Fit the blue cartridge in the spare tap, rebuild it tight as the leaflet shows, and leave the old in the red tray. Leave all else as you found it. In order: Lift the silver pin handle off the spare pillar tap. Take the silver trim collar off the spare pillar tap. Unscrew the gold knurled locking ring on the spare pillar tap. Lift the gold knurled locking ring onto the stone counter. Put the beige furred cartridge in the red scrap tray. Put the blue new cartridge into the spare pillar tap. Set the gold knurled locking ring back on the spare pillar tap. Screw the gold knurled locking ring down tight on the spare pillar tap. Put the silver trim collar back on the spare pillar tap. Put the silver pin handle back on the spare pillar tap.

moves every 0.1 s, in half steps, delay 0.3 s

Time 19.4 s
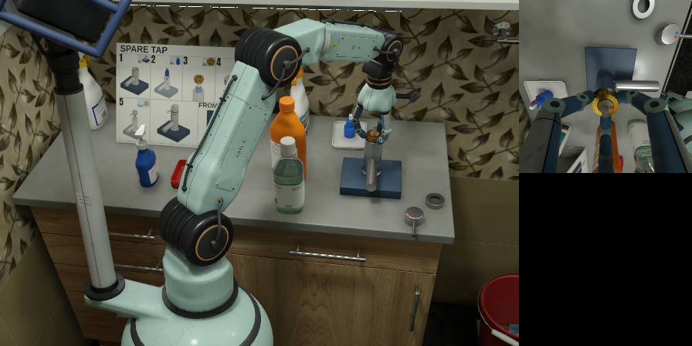C540 R561729557500600500438500422037t500473648i523513648m478513648e495641505

hold
Ri475486485
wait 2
R500500500500454500500
R500500500498408499500
R500498500498392499500
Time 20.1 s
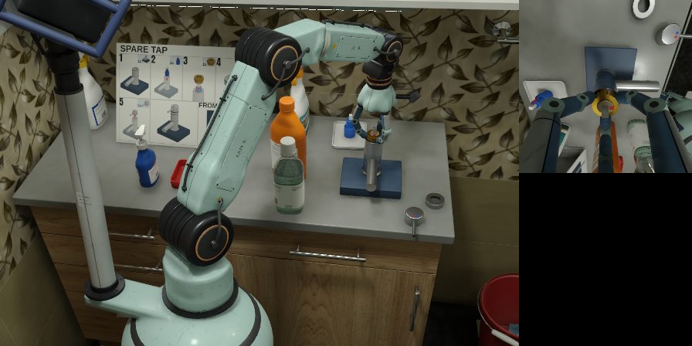C540 R561729557500600500438500421034t500474647i522512646m479512647e495641505

R500500500500392500500
R500500500500392500500
R500498500500392500500t500521490i477484485m527486484
R498498499500390500500
R498500499501390498500
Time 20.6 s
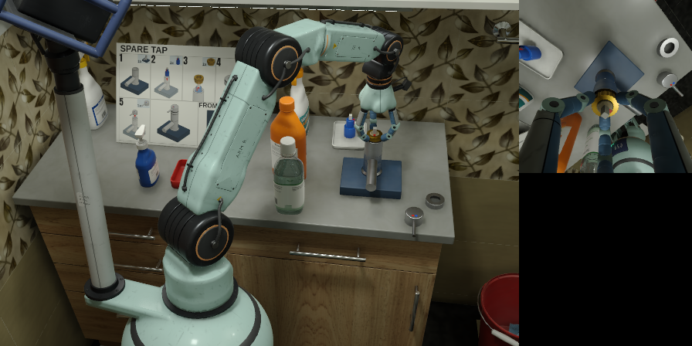C540 R561729557500600500510500400034t500475646i521513646m478511647e496641506

R500500500501390498500
R500498500500392500500
R500498500498392499500
R500500500500390500500
R498498499500392500500
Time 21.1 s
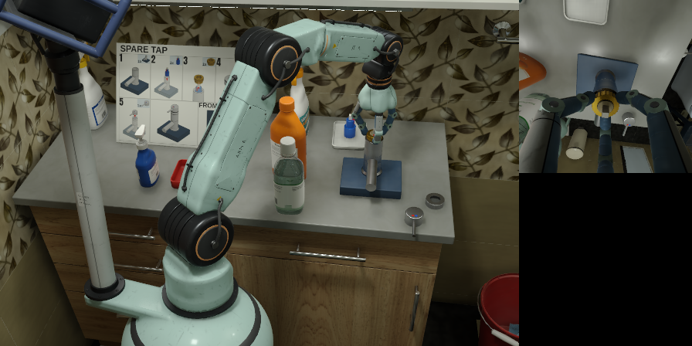C540 R561729557500600500591500458034t500475646i522513646m479512646e495641505

R498498499501392498500
R500500500501390498500
R500498500500390500500i476483485
R500498500500392500500
R500500500500392500500
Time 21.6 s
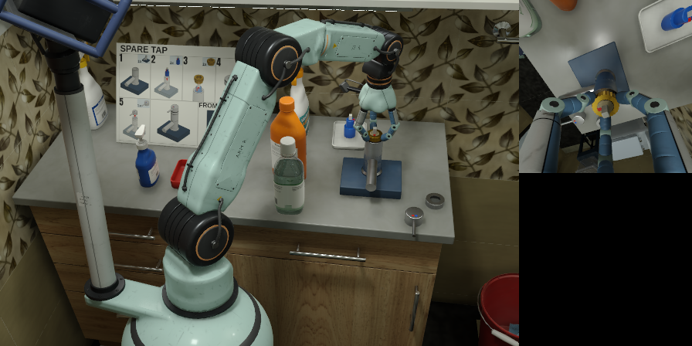C540 R561729557500600500582500557034t500475646i522513646m479513647e495641505

R498498499501390498500
R498498499501392498500
R500498500500392500500
R500498500498388499500
R498498499500390500500
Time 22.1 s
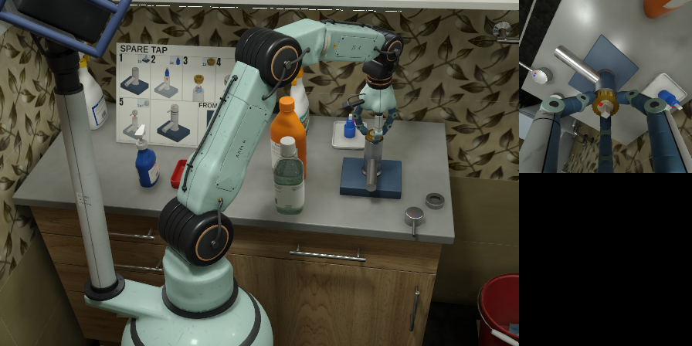C540 R561729557500600500493500600034t500475646i522513646m479512647e495641505

R498498499500392500500
R500500500500390500500
R500498500501390498500t500516493i482487490m520489489
R501498498501392498500t500505498i493495497m507496497
R501500498500406500500t500499500i501500500m499500500
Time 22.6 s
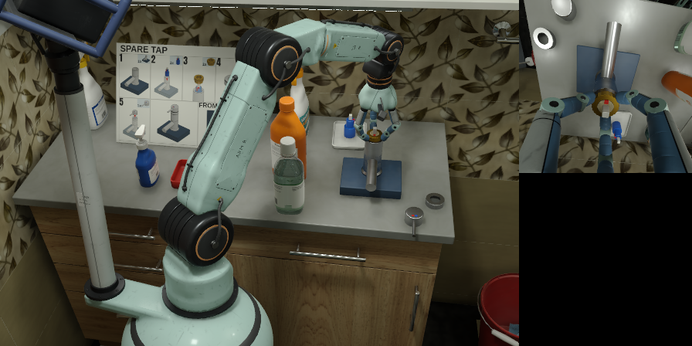C540 R561729558500600500410500544034t500475646i522513646m478512647e496641506

R500500500500482500500t500497500i503501500m498501500
R500500500500564500500t500495500i505502500m497503500
R500500500500600500500t500494500i505503500m495503500
R500500500500604500500t500496500
R500500500499606502500i502501500
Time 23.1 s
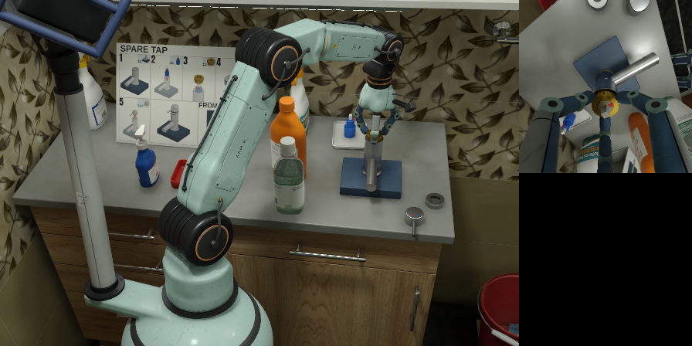C540 R561729557500600500404500472039t500473646i523514646m476514647e496641505

R500500500499606502500m499500500
R500500500500606500500
R500500500500608500500
R500500500502606501500
R500500500502606501500
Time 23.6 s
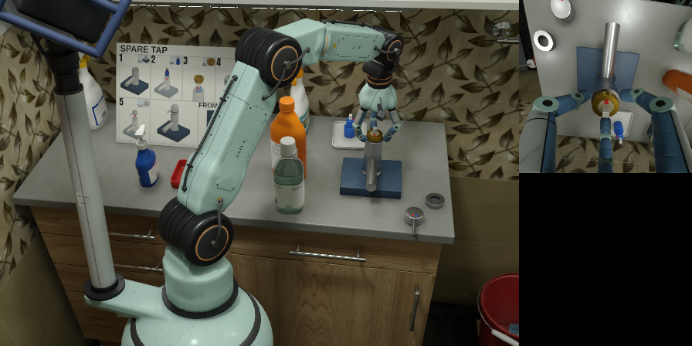C540 R561728557500600500423500564049t500467646i528516646m471516647e496641506

R500500500500606500500
R500500500499606502500
R500500500500604500500
R500500500500604500500
R500500500502606501500
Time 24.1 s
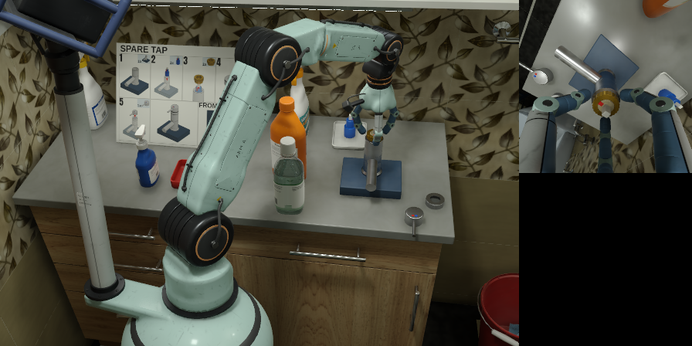C540 R561728557500600500514500599049t500467646i528516646m471516647e495641505

R500500500502606501500
R500500500500608500500
R500500500500606500500
R500500500500604500500
R500500500500606500500
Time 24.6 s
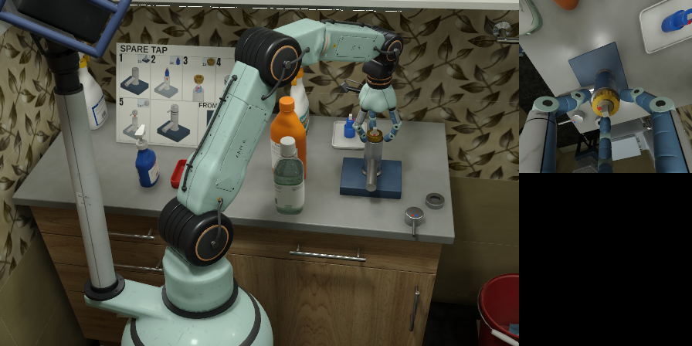C540 R561728557500600500591500541049t500467646i528516646m471516647e495641505

R500500500502606501500
R500500500502606501500
R500500500500606500500
R500500500499600502500t500506500i495497500m506497499
R500500500500580500500t500512500i490494500m512494499
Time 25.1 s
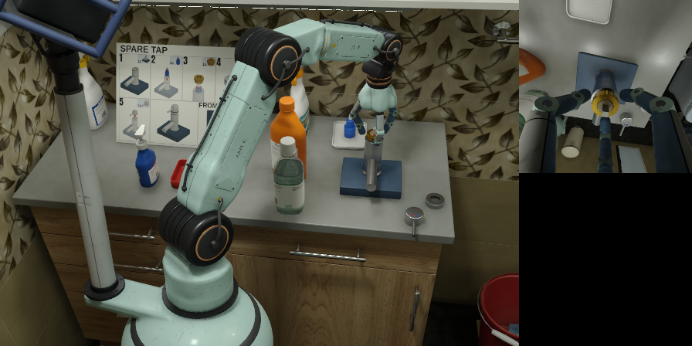C540 R561728557500600500583500444049t500467646i528516646m471516647e495641505

R500500500500552500500t500512500i490494500m511494500
R498500499500526500500t500501500i490494500
Rt500508496i490495495m509493495
R500502500t500517492i480490489m518487489
Rt500525488i473486482m525484483
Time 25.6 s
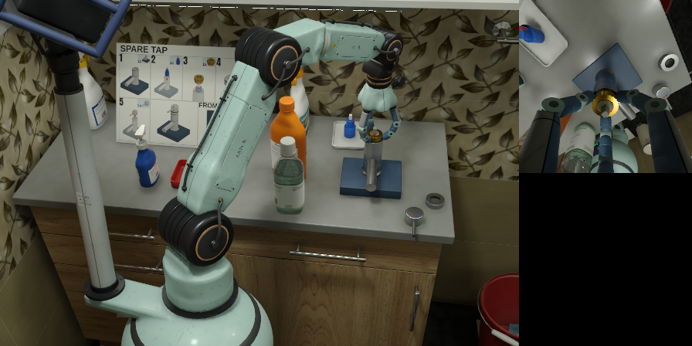C540 R561728557500600500517500402037t500474648i523513648m478514648e496641506

Rt500518493i480490490m518488490
Rt500516493i482490490m517488490
R500498500500476500500i482490491
R500498500500432500500
R500498500500400500500
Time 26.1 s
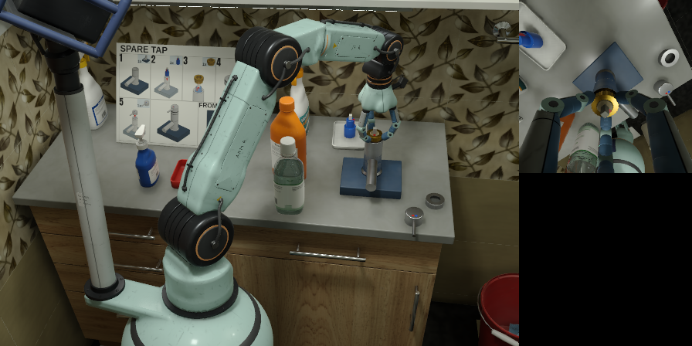C540 R561729557500600500514500401035t500474646i522512646m479513647e496641506

R500498500500390500500t500517493i482487490m519488490
R498498499501390498500t500519492i480485488m522486488
R498498499501390498500t500521491i477483486m524485486
R498498499500390500500t500522490i476482485m526485485
R498498499500390500500m525485485
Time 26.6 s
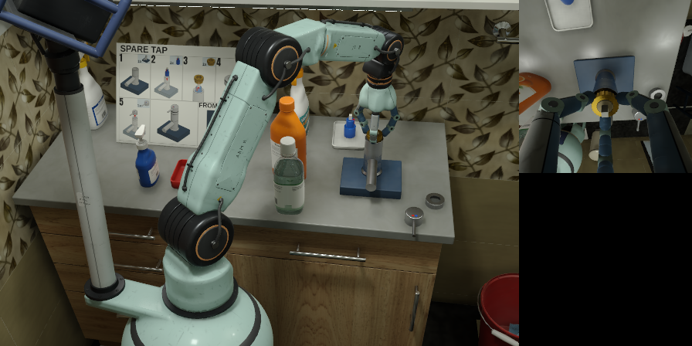C540 R561729557500600500578500438035t500474646i521514646m478512646e496641506

R498498499500390500500
R498498499498388499500
R498498499498390499500
R498498499500390500500
R498498499500390500500i477481485
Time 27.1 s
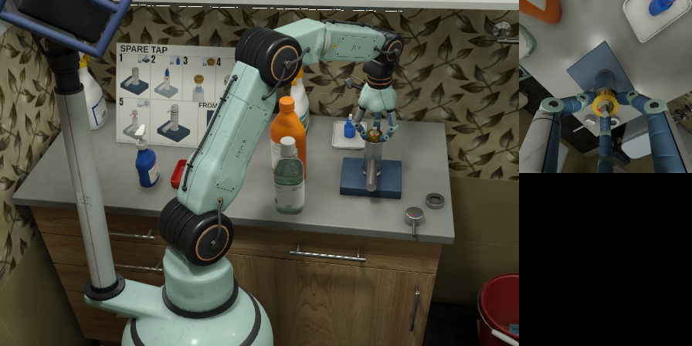C540 R561729557500600500593500536034t500474646i521514646m479512646e495641505

R498498499500390500500
R498498499500390500500
R500498497501388498500
R500498497501390498500
R500498497500390500500
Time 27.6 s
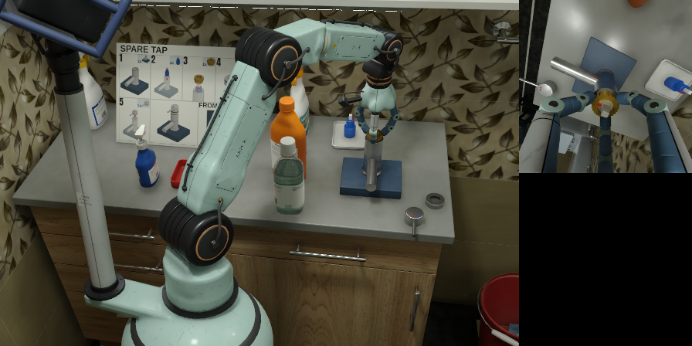C540 R561728558500600500515500599034t500474646i521514646m478512646e496641506

R501498498498390499500i477480484
R501498498500390497500
R501498498501390498500
R501498498500390500500
R501498498500392500500t500511496i488490494m514492494
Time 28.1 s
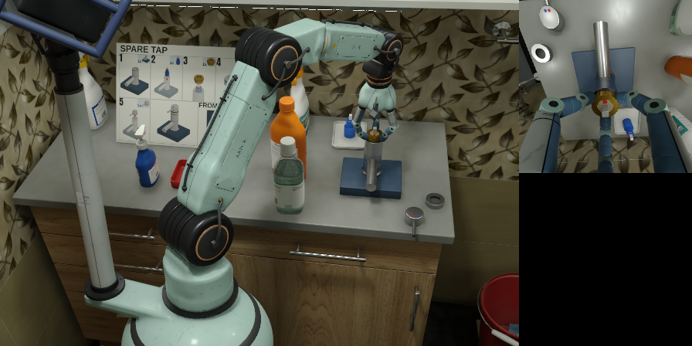C540 R561728558500600500422500562034t500474646i521513646m478512646e496641506

R501498498500390500500t500499500i499500500m501500500
Rt500498500i502501500m498501500
R500500500500526500500t500496500i504502500m497502500
R500500500500586500500t500495500i506502500m496503500
R500500500500604500500m495503500
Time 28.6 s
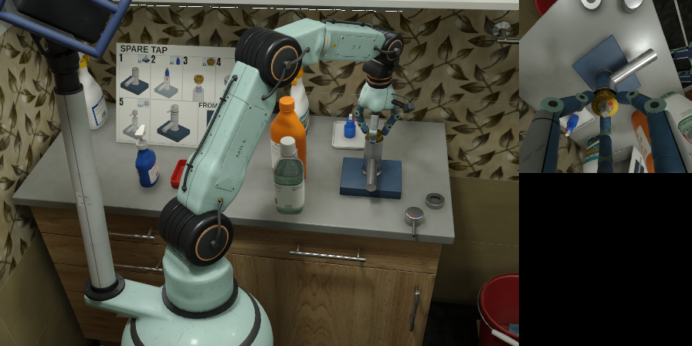C540 R561728557499600500405499468037t500473647i522514647m477513647e496641505

R500500500500608500500t500498500m497502500
R500500500500604500500
R500500500500606500500
R500500500499606502500
R500500500500604503500
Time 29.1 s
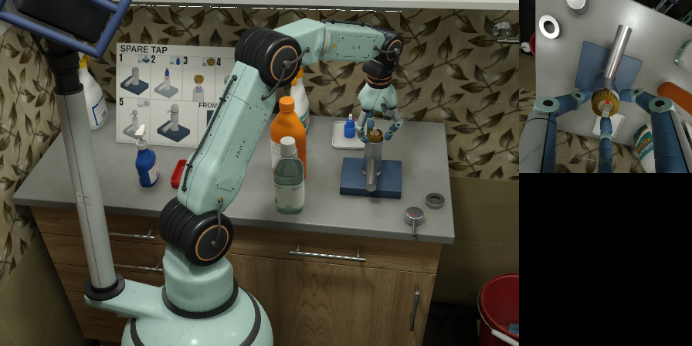C540 R561728557500600500412500547049t500468647i528516647m472517647e495641505

R500500500502606501500
R500500500500606500500
R500500500500606500500
R500500500500606500500
R500500500499604502500
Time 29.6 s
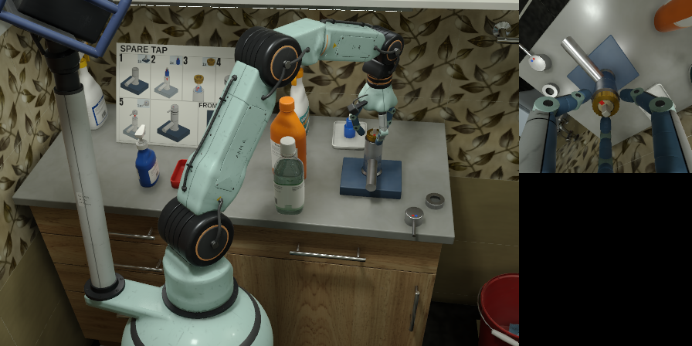C540 R561728557500600500493500600049t500468647i528516647m472517647e495641505

R500500500499604502500
R500500500500606500500
R500500500500608500500
R500500500502606501500
R500500500502606501500
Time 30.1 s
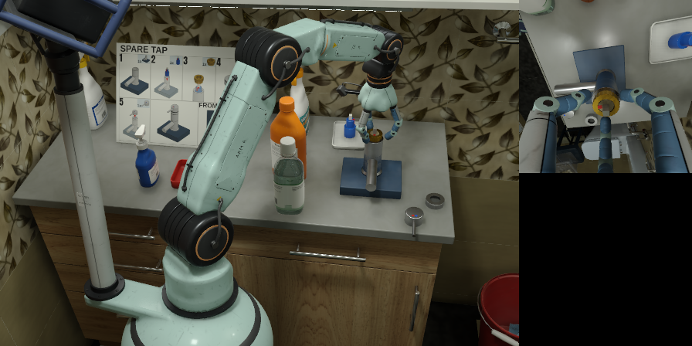C540 R561728557500600499580500560049t500468647i528516647m472517647e495641506

R500500500500606500500
R500500500500606500500
R500500500500606500500
R500500500500592500500t500512500i489494500m511493500
R500500500500566500500
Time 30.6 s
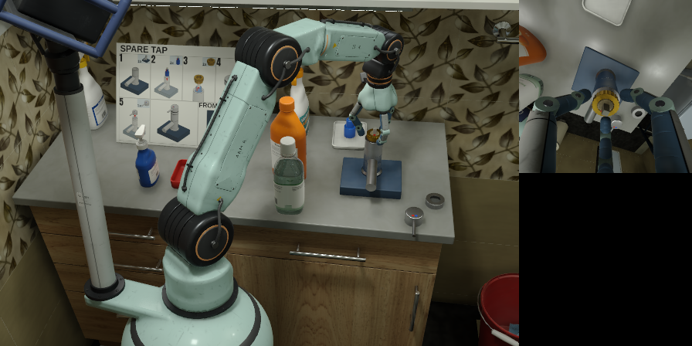C540 R561728557500600500593500463049t500468647i528516647m472517647e495641505

R500500500500514500500t500512500i489493500m511493500
R500500500500446500500t500505498i494497497m505497497
R500502500500404500500t500513494i484490491m515491491
R500502500500390500500t500521489i475484484m525486484
R500500500500388500500t500522489i474483483m527485484
